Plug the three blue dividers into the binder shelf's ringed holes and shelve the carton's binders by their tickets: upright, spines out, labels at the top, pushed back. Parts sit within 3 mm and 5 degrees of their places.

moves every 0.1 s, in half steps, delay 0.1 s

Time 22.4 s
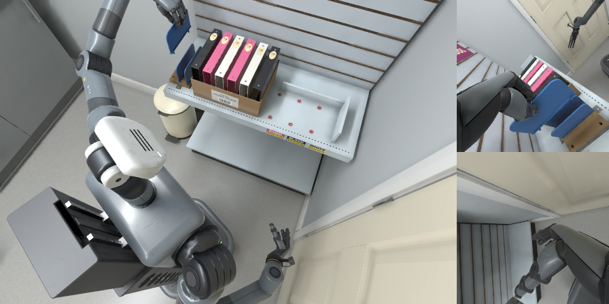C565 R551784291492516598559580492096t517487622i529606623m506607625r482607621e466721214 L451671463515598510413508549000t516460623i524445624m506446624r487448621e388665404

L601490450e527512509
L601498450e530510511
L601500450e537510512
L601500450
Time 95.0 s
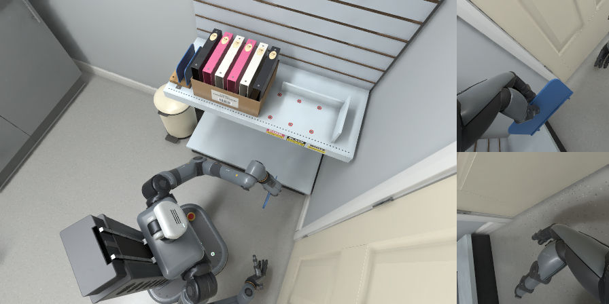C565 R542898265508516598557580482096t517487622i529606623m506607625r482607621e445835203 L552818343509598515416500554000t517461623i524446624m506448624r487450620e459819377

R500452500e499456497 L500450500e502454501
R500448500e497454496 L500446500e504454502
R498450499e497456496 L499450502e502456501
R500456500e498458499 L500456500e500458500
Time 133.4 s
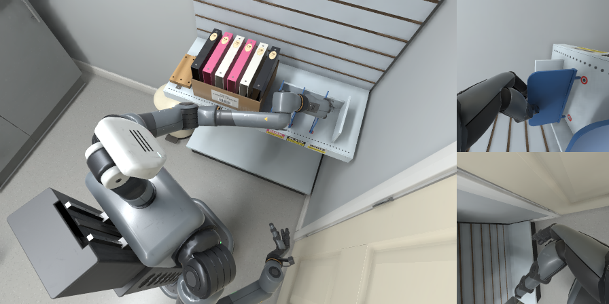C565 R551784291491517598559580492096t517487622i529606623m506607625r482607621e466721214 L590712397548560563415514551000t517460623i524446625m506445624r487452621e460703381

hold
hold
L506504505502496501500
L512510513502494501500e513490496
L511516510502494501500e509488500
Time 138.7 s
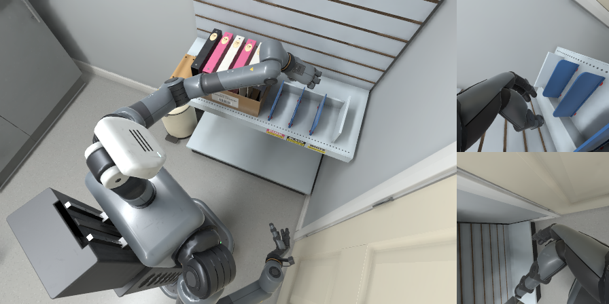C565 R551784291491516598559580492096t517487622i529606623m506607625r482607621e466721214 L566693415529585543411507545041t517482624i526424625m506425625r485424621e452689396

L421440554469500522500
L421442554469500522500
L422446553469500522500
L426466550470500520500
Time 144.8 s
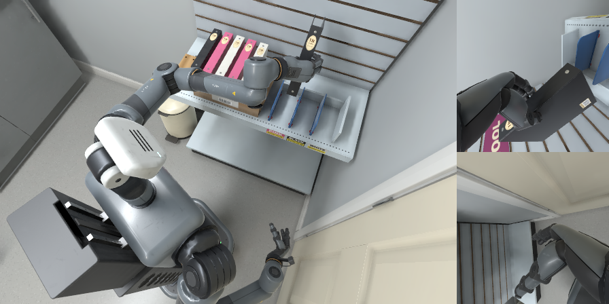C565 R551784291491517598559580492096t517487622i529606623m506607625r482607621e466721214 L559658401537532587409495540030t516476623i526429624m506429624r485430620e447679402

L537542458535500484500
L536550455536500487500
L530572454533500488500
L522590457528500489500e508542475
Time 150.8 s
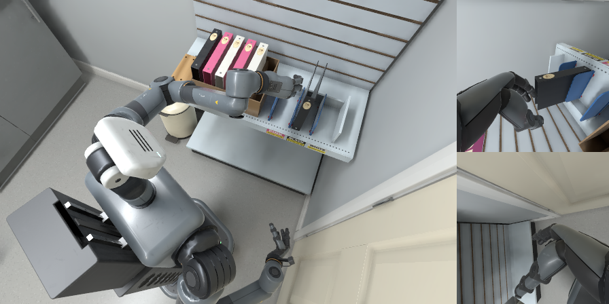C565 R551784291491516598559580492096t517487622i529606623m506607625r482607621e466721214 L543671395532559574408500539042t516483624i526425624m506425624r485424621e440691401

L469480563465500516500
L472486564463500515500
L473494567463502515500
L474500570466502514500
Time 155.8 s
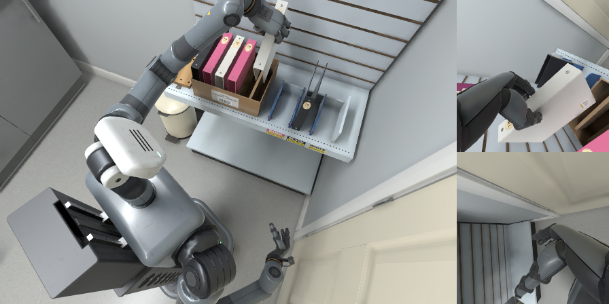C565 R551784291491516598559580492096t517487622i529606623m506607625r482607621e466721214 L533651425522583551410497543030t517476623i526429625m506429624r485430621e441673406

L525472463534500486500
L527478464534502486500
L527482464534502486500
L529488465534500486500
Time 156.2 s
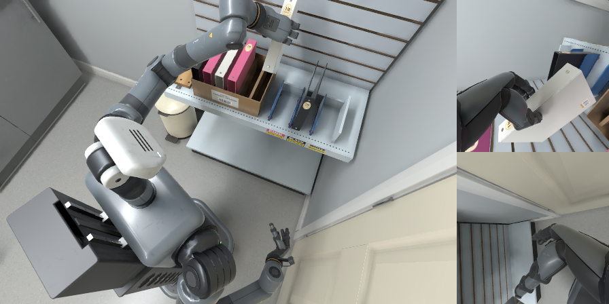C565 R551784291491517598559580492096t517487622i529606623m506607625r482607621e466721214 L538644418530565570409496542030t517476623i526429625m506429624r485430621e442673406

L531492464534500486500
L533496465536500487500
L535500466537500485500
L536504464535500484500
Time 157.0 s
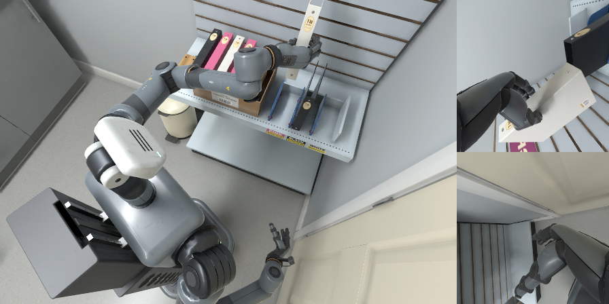C565 R551784291491517598559580492096t517487622i529606623m506607625r482607621e466721214 L554642403538515591408495540030t517476623i526429625m506429624r485430621e447678403

L579516446529502488500
L589516444522500491500
L594518447513500496500
L596516447508500497500
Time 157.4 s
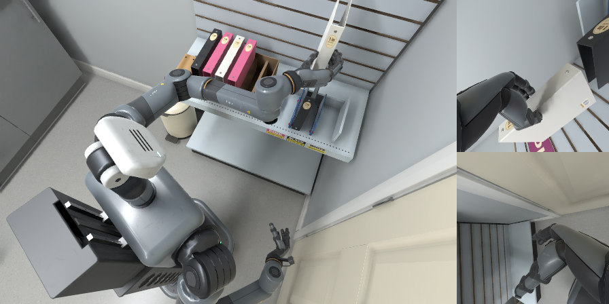C565 R551784291491517598559580492096t517487622i529606623m506607625r482607621e466721214 L570645393539494592408495539030t517476623i526429625m506429624r485430621e459679396

L590520449506502496500
L568542454506502496500
L545570460e527514464
L520592470501500498500
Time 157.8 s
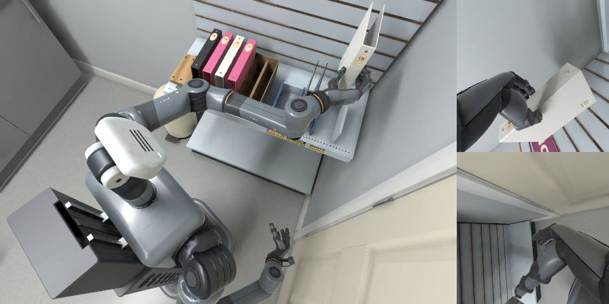C565 R551784291491517598559580492096t517487622i529606623m506607625r482607621e466721214 L589650381539488591408495538030t517476623i526429625m506429624r485430621e473678384

L502602479501500498500
L492606485
L493600487
L496596491
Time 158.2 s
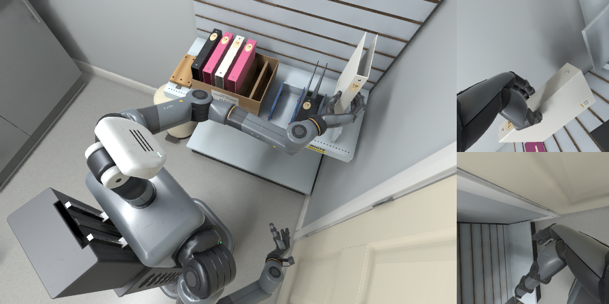C565 R551784291491517598559580492096t517487622i529606623m506607625r482607621e466721214 L591671376539487591408495539030t517476623i526429625m506429624r485430621e472686380

L498592495e492528489
L498590499e496524489
L499586502e496526487
L499572502e496524487
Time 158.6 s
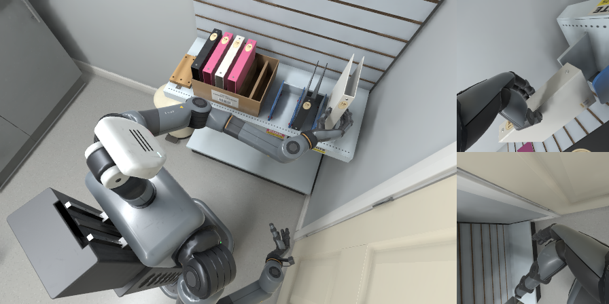C565 R551784291491517598559580492096t517487622i529606623m506607625r482607621e466721214 L591691375539487591408496538030t517476623i526429625m506429624r485430621e470693377

L500554500e499514488
L500532500
L498514499
L500504500
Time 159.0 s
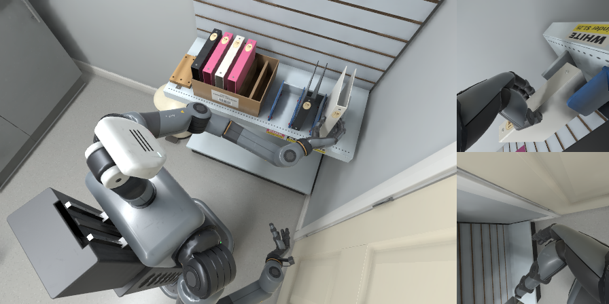C565 R551784291491517598559580492096t517487622i529606623m506607625r482607621e466721214 L591704375539487591408496539030t517476623i526429625m506429624r485430621e470697375

L500500500
hold
hold
hold
L496510509500502500500
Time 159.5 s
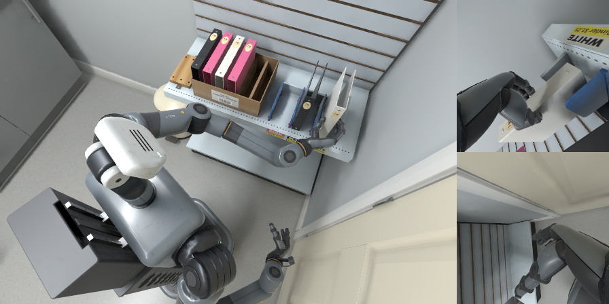C565 R551784291491516598559580492096t517487622i529606623m506607625r482607621e466721214 L591705375539487591408495539030t517476623i526429625m506429624r485430621e470697375

L492522516500504500500
L494524521499504502500
L500518518499504502500
L503514513
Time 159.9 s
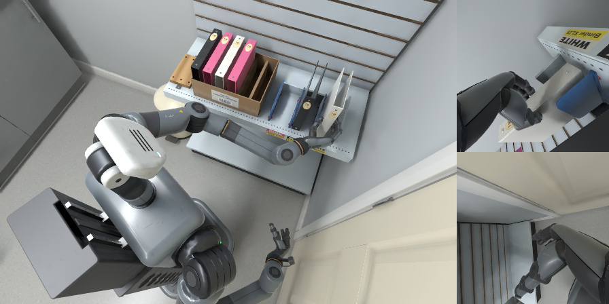C565 R551784291491517598559580492096t517487622i529606623m506607625r482607621e466721214 L590708377541488590409495541030t517476623i526429625m506429624r485430621e468698377

L502512505
hold
hold
hold
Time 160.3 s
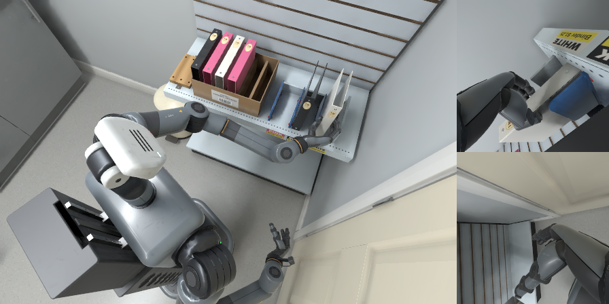C565 R551784291491516598559580492096t517487622i529606623m506607625r482607621e466721214 L591711379542488590409495542030t517476623i526429625m506429624r485430621e467698377

L500498500
L500496500
hold
L499496502
L499500502
L500504500
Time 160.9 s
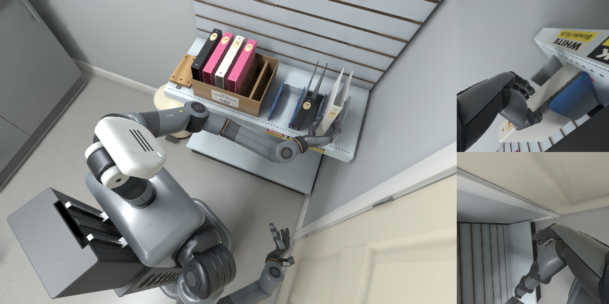C565 R551784291491516598559580492096t517487622i529606623m506607625r482607621e466721214 L591710379542489590409495542030t517476623i526429625m506429624r485430621e467698377

hold
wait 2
Lt503474492i499516496m500507498r500505499
L500502500t501491498i500506499m500503499r500502500
Lt500501500i500499500m500499500r500499500
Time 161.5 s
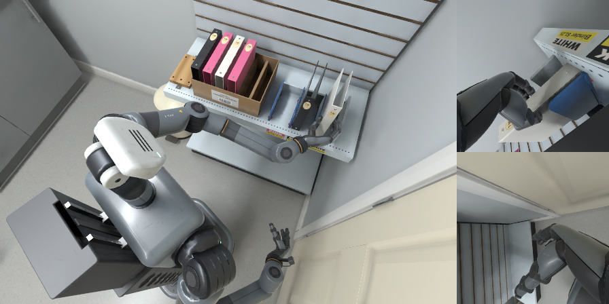C565 R551784291491516598559580492096t517487622i529606623m506607625r482607621e466721214 L591711379542488590409495542030t517476623i526429625m506429624r485430621e467698377

Lt500501500
Lt500501500i500498500m500498500r500498500
Lt500501500i500498500m500497500r500497500
Lt500505500i500495500m500495500r500495500
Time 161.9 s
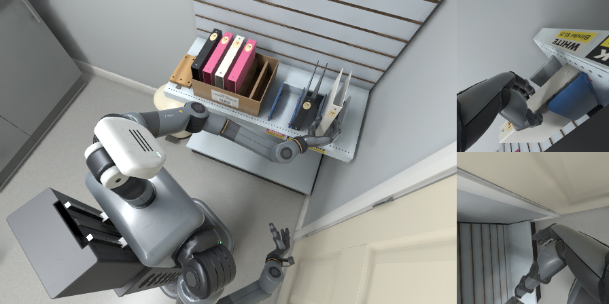C565 R551784291491516598559580492096t517487622i529606623m506607625r482607621e466721214 L591711379542488590409495542035t516479623i526427625m506428624r485429621e467698377

hold
Lt500503500i500498500m500499500
Li500501500
L499498497
L492496480t501499500
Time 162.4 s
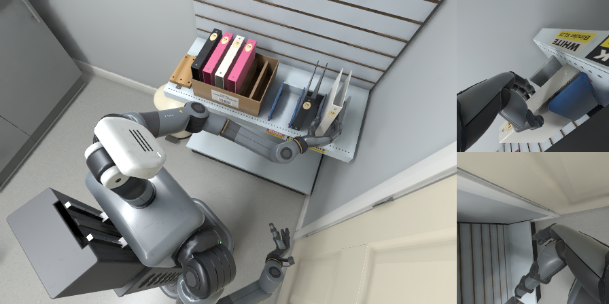C565 R551784291491516598559580492096t517487622i529606623m506607625r482607621e466721214 L591711379542488590409495542043t516483623i526423625m506424624r485424621e467698377

L480490463498500499500
L467468454493500501500
L456444458485498504500e482504518
L449420477476496508500e480496526
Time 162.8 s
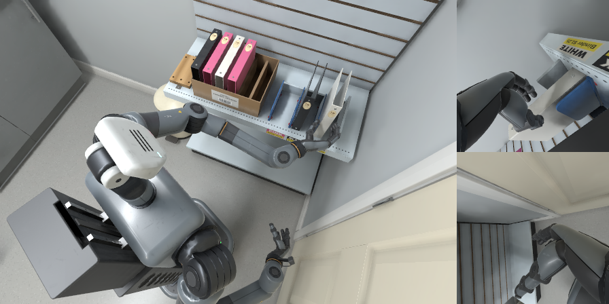C565 R551784291491516598559580492096t517487622i529606623m506607625r482607621e466721214 L587708373542491590409496542042t517482623i526424625m506424624r485424621e466700377

L444406496469496509500e478494529
L441404515464496509500e478490531
L437412527463496511500
L436424539464496513500
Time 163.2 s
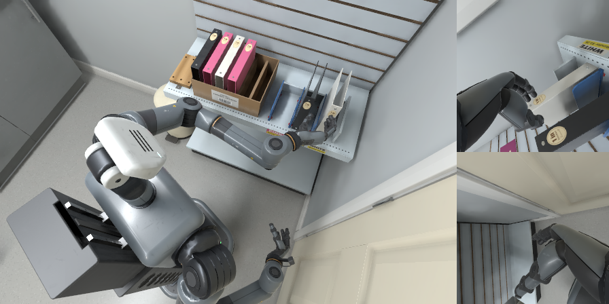C565 R551784291491516598559580492096t517487622i529606623m506607625r482607621e466721214 L575690371540513591409499541041t517482623i526424625m506424624r485424621e461699384

L435434550464496513500
L434444561464498513500
L430454568463498515500
L428458571465498516500
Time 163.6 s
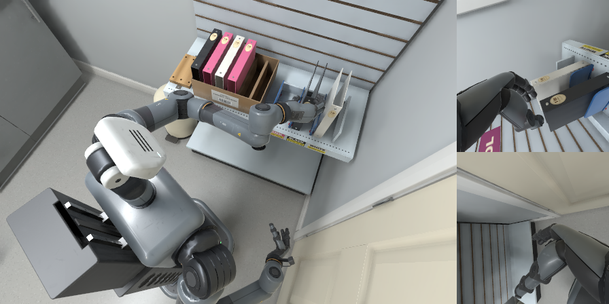C565 R551784291491516598559580492096t517487622i529606623m506607625r482607621e466721214 L561677381536540584408500540041t517482623i526424625m506424624r485424621e454697390

L431460570465498516500
L435464572463500515500
L438470574463500515500
L439480577466500514500
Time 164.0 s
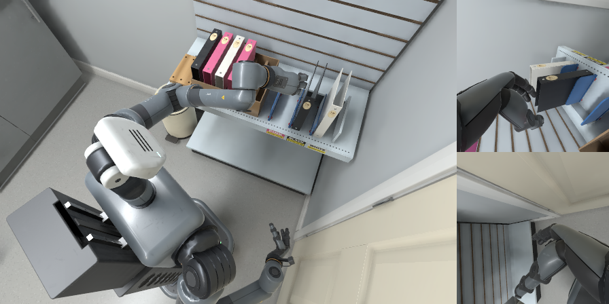C565 R551784291491516598559580492096t517487622i529606623m506607625r482607621e466721214 L546669396530564570408500539041t517482623i526424625m506424624r485424621e447695396

L441488578465500516500
L444496579465502516500
L447502583465502516500
L448508586465502516500
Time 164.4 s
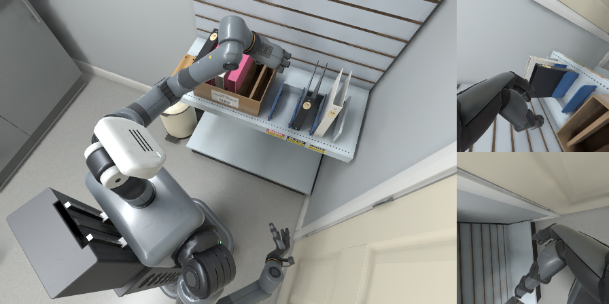C565 R551784291491516598559580492096t517487622i529606623m506607625r482607621e466721214 L533667412522583551409500541041t517482623i526424625m506424624r485424621e442692400

L451512585465502516500
L452514586465502516500e484466519
L452516586466502514500e468448529
L453530579469502513500e464452527
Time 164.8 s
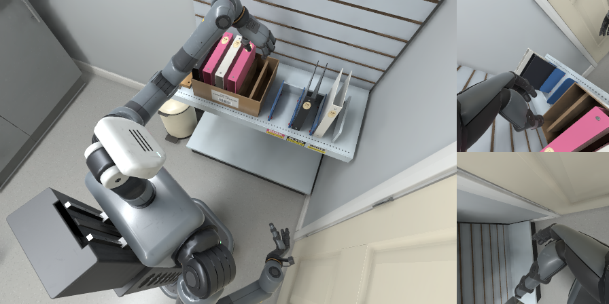C565 R551784291491516598559580492096t517487622i529606623m506607625r482607621e466721214 L522670429512596527410499543041t517482623i526424625m506424624r485424621e439686403

L459544569474502512500e479470514
L475552541485500508500
L493550514494500504500
L500538500
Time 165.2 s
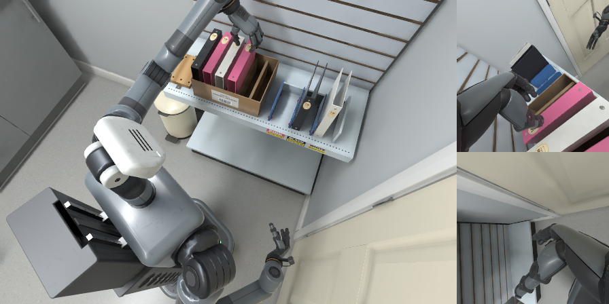C565 R551784291491517598559580492096t517487622i529606623m506607625r482607621e466721214 L513679443504600508410500544041t517482623i526424625m506424624r485424621e434680407

L501518498
L501506498
hold
hold
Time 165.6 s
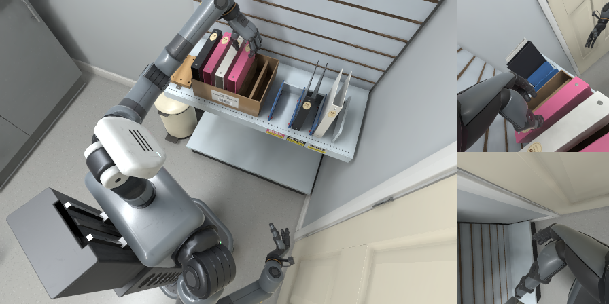C565 R551784291491516598559580492096t517487622i529606623m506607625r482607621e466721214 L513684443504600507410500544041t517482623i526424625m506424624r485424621e433683406

hold
L498518499
L498538499500498500500
L498548499
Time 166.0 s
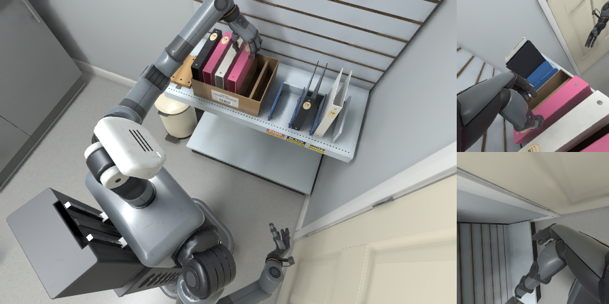C565 R551784291491516598559580492096t517487622i529606623m506607625r482607621e466721214 L513687443504600508410500544041t517482623i526424625m506424624r485424621e432684406

L500544500
L500538500
L501530498
L501516498
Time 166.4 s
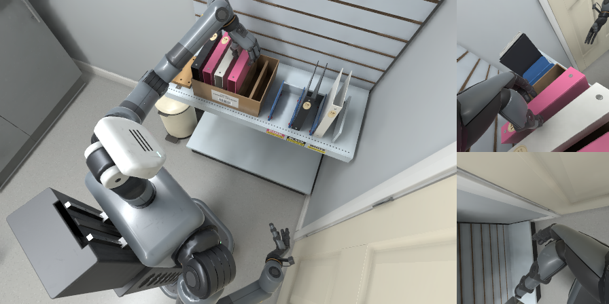C565 R551784291491516598559580492096t517487622i529606623m506607625r482607621e466721214 L513695443504600508410500543041t517482623i526424625m506424624r485424621e430689404

hold
hold
L499502502t500495500i499506500m500505500r500505500
Lt500490500i499511500m500511500r501510500
L499502502501500498500t500492499i500504499m500501500r500505500
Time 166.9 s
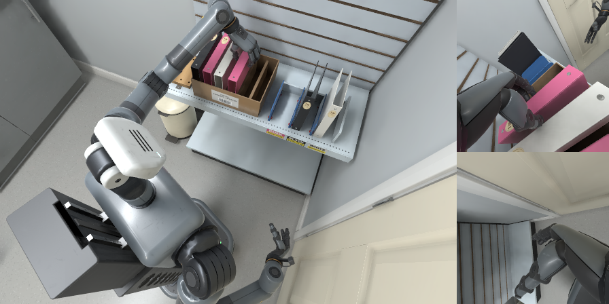C565 R551784291491516598559580492096t517487622i529606623m506607625r482607621e466721214 L513696442503600508410500543039t517481623i526425625m506425624r485425621e430690404

Lt502481495i499508497m500501498
Lt503468489i499515495m500504497r500501499
Lt503467488i499518495m500508497r500506498
L503488499t504467488i498522494m500511498
